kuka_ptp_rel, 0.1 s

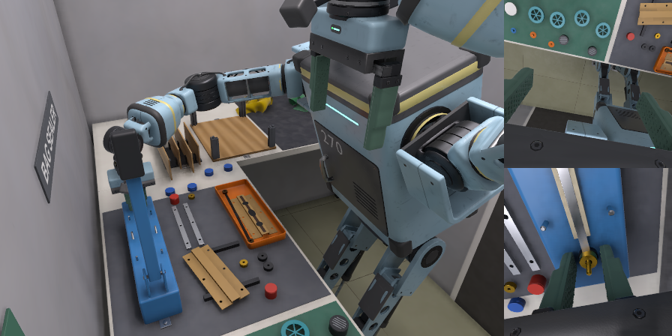R joints 100 30 -89 70 78 -89 -50, 594 -243 914, 0 -14 -99, 100 1 0, 27. L joints 170 52 -105 100 134 -116 54, 334 289 1344, 0 0 -100, 0 -100 0, 110. Torso joints 465. Base. Camera 592 634 1529, -31 -79 -53, -93 37 -1

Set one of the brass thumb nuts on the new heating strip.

R: PTP_REL {A1 0.28, A2 0.10, A3 0.15, A4 0.27, A5 0.12, A6 -0.38, A7 0.09}
